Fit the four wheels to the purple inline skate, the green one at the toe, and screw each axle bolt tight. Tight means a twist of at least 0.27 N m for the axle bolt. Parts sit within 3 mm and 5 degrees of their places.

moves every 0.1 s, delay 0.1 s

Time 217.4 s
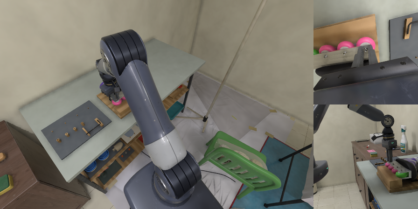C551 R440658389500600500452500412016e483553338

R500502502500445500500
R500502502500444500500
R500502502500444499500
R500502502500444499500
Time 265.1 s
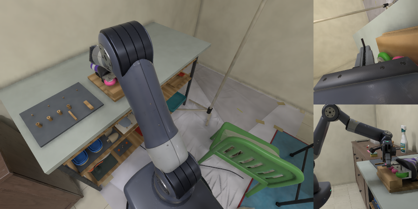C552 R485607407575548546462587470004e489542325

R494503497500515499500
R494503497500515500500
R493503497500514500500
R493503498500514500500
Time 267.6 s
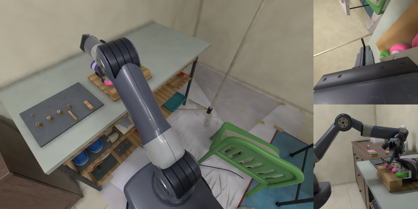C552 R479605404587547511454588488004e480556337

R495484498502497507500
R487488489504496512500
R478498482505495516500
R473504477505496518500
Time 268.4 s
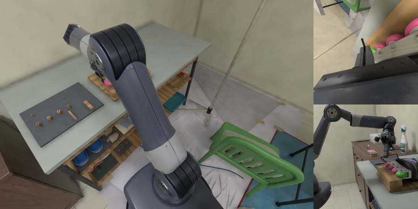C552 R463602389561575525424564492004e487539318

R473507477503502519500
R473507477502503519500
R474507477501504519500
R474507477501505519500
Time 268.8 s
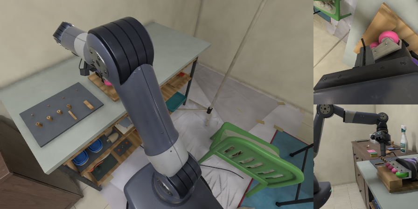C552 R452604378539588527409541497004e491533310

R474506477500505519500
R474506477499506518500
R475507478499507518500
R476509478499508517500
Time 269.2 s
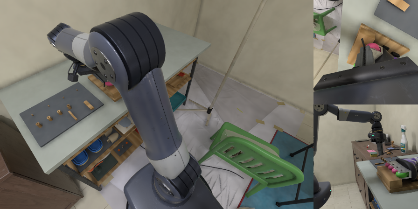C552 R440606368516596525401515506004e496530303

R476510479499508517500
R477512479498509517500
R477513480497510517500
R478513481497510516500
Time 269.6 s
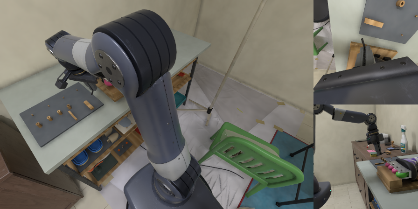C552 R430610358495597522402490520004e499528299

R478512481497510516500
R479512480496510515500
R479513481496511515500
R480516483496511515500
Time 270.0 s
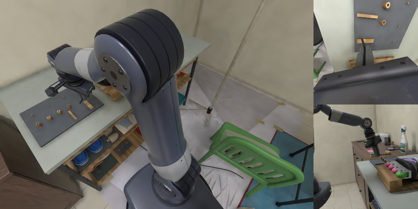C552 R420615349476595520412470536004e500527296

R483519485495511514500
R487523490495512514500
R492526494495512513500
R496526498496508510500
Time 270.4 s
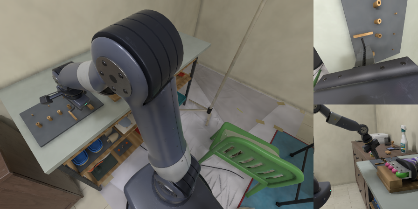C552 R413623343460589521428455553004e499527296

R499523501497505506500
R501515502
hold
R501502502500500500500
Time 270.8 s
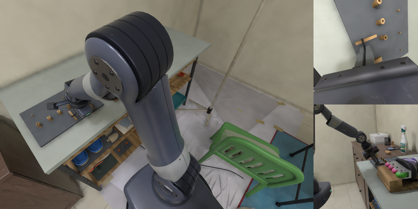C552 R413630342455587521435452559004e497528297

R501502503
hold
hold
hold
R501504502
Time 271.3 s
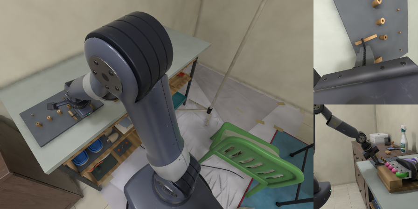C552 R413630342455587522436452559004e497528297

R501506502
R501507501
R501507501499499500515
R502506502499499500507
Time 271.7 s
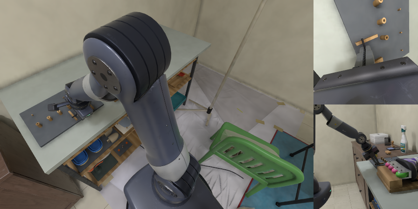C552 R413632342455587521436452559007e496529298

hold
hold
hold
hold
R506496500
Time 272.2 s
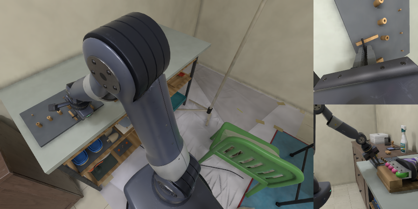C551 R413632342454586521436451559011e496529298

R511486498
R514473497
R515464496500500500540
R514458496500500500540
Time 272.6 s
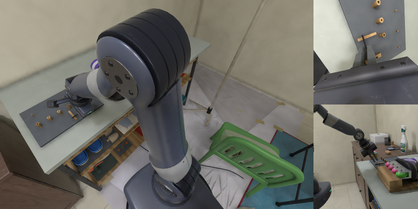C552 R418620340454586521436451559016e505525292

R512456498499500500540
R510457499499500499536
R509461499
R507470499
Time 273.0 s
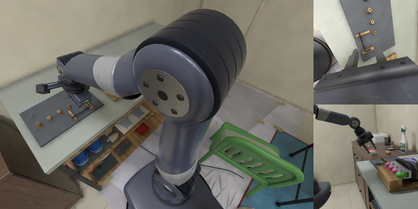C552 R422601338455587521436452559052e516523284

R505480501
R502491502
R501499502
hold
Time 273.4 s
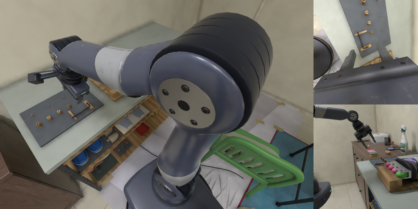C551 R423595338455587521436452559061e519523282

hold
hold
hold
hold
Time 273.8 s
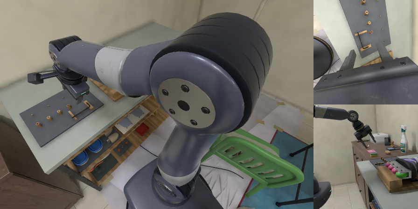C552 R423595338455587521435452559061e519523282

hold
hold
hold
hold
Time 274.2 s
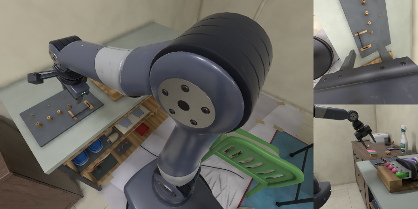C552 R423595337455587521435452559061e519523282

done
